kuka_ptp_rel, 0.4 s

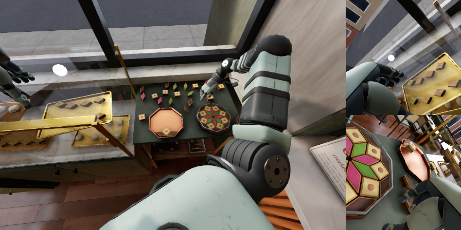R joints 122 44 -23 73 -50 -58 -98, 423 -436 51, 1 0 -100, 1 100 0, 28, tips 13 11 104, 13 67 106, 5 36 62, -9 34 55. L joints 163 30 54 105 66 -26 -19, 471 165 393, 0 0 -100, -100 0 0, 81, tips 13 10 103, 18 -89 104, 3 -89 105, -11 -90 102. Torso joints 837. Base. Head -30 58. Camera 114 -36 616, 46 -26 -85, -50 -87 0

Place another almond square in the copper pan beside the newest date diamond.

R: PTP_REL {A1 -4.99, A2 8.98, A3 9.15, A4 -10.72, A5 5.65, A6 -1.11, A7 7.68}
L: PTP_REL {A1 0.02, A2 0.15, A3 -0.07, A4 0.06, A5 -0.02, A6 0.04, A7 -0.08}
